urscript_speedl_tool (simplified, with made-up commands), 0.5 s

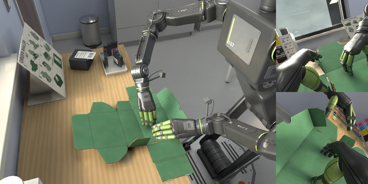R 44 824 749, 0 100 -1, 27 -1 -96, 74, tips 16 0 124, 21 90 126, 4 89 125, -12 91 122, -28 92 108. L 105 761 618, -56 77 30, 83 50 24, 96, tips 14 12 123, 21 -104 125, 4 -106 126, -12 -107 121, -28 -105 102. Base. Camera 1641, -1 66 75, 100 1 0

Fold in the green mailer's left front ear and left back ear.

right: speedl(in_tool([-0.001, -0.001, 0.000, 0.00, 0.00, 0.00]), a=5)
right: rq_move(66)
right: set_thumb([0.000, -0.003, -0.001])
right: set_index([0.000, 0.002, 0.000])
right: set_middle([0.001, 0.002, -0.001])
right: set_ring([0.000, 0.000, 0.000])
right: set_little([0.000, 0.000, 0.000])
left: speedl(in_tool([0.046, 0.028, 0.048, -0.19, -0.11, -0.08]), a=5)
left: rq_move(1)
left: set_thumb([0.002, 0.002, 0.000])
left: set_index([0.000, 0.000, 0.000])
left: set_middle([0.000, 0.000, 0.000])
left: set_ring([0.000, 0.000, 0.000])
left: set_little([0.000, 0.000, 0.000])
set_base([0.000, 0.000, 0.000])
